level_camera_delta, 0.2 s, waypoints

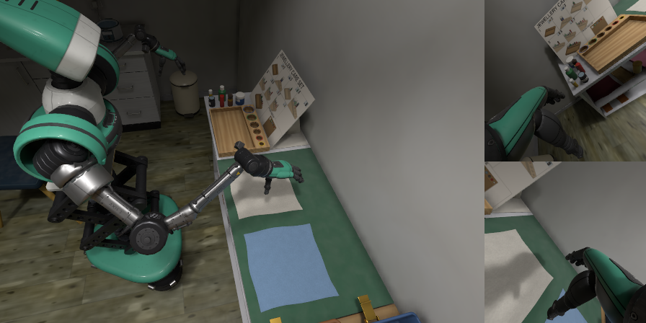R 170 720 517, 24 97 -8, 87 -18 46, 96, tips 15 -12 123, 21 106 124, 4 106 125, -13 107 122, -28 104 102. L -319 703 1166, 0 100 0, -98 0 -22, 96, tips 15 12 123, 21 -106 124, 4 -106 125, -13 -107 122, -28 -104 102. Base. Camera 863, 4 76 65, 100 -5 0

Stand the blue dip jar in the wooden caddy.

R483507489507510516500t500500500i500500500m500500500r500500500l500500500 L500500500 B500500500
